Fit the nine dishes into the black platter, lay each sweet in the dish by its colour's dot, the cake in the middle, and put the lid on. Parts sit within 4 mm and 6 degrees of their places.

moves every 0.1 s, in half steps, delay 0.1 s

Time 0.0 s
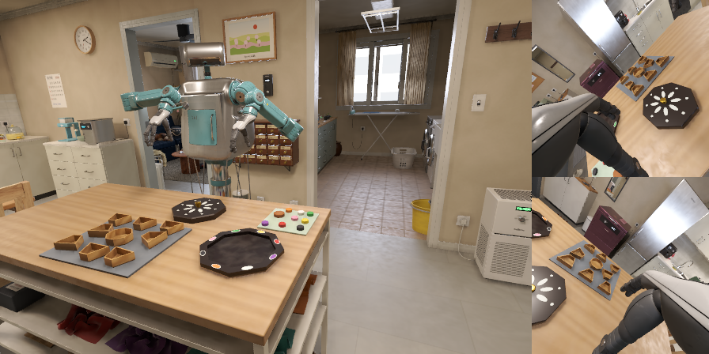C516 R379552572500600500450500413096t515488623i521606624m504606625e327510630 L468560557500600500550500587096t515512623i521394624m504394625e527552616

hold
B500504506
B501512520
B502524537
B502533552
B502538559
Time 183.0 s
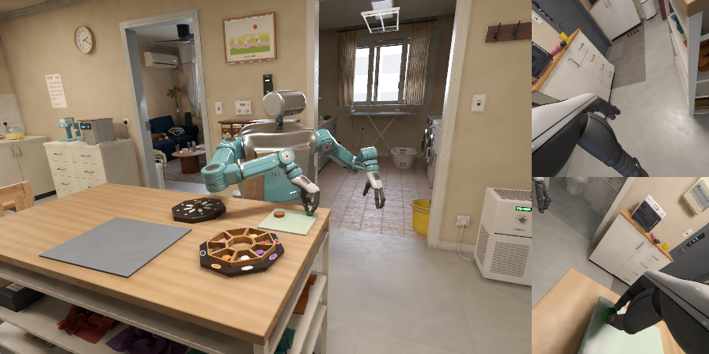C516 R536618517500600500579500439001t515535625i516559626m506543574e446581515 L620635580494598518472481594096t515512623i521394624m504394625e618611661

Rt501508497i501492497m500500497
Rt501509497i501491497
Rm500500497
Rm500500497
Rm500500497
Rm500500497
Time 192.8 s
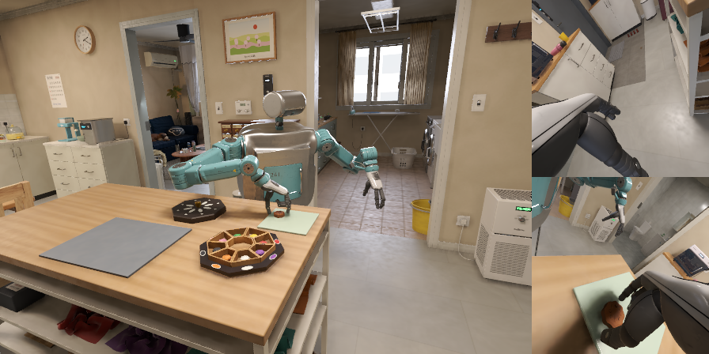C516 R505619519500600500600500502038t515510624i515583625m507544574e411581528 L620635580494598518472481594096t515512623i521394624m504394625e619611660

Ri500495500
Rt500504500i500495500
Ri500495500
Rt500503500i500495500
Rt501501500i500498500
Rt501503500i500497500m500500498
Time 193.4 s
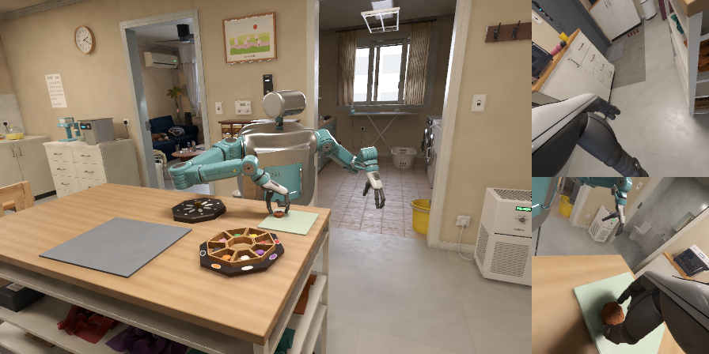C516 R505619519500600500600500502027t515517624i515576626m507544574e411581528 L620635580494598518472481594096t515512623i521394624m504394625e619611661

R500490500t501505499i501496499m500500497
R498470496m500500497
R491454480500502500500i500496499m500500497
R476450453500504500500t500504500
R463460429500506500500m500500498
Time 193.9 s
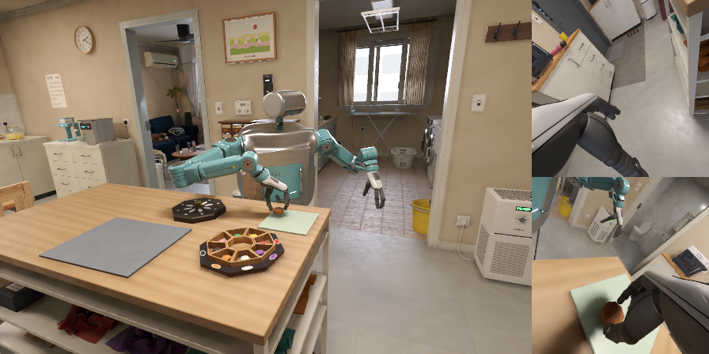C516 R505615518500600500600500502026t515519624i516575625m507544571e411579527 L620635580494598518472481594096t515512623i521394624m504394625e619611661

R452478410500508500500
R447492400500510500500
R446498398500510500500
R446502398500508500500
R448502399499508502500e513492490
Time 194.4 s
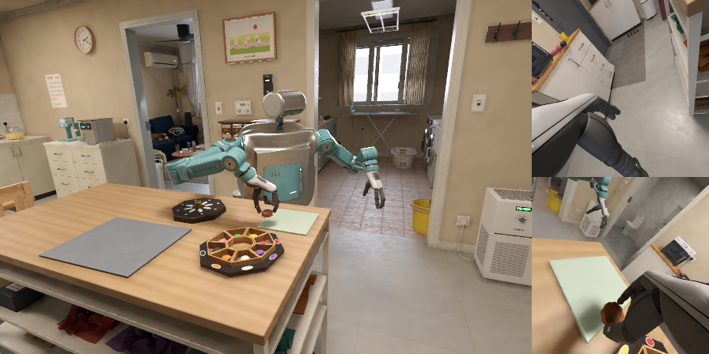C516 R493608494500600501600500494025t515519624i515574625m507544568e409577528 L620635580494598518472481594096t515512623i521394624m504394625e619611661

R446500398499508502500
R448498399499510502500
R450502403499510502500
R454502411499508502500
R462504426499506502500
